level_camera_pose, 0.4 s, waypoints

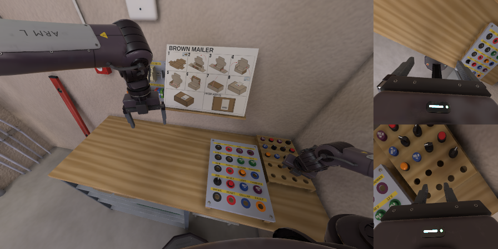R 531 610 304, 28 92 29, 72 0 -69, 40. L -148 331 356, 0 100 0, 98 0 18, 110. Base. Camera 732, 0 69 72, 100 0 0
R633652326528592529572500431040 L463583339500600500598500518110 B500500500

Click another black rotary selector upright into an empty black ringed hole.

R664659334544587524548500412040
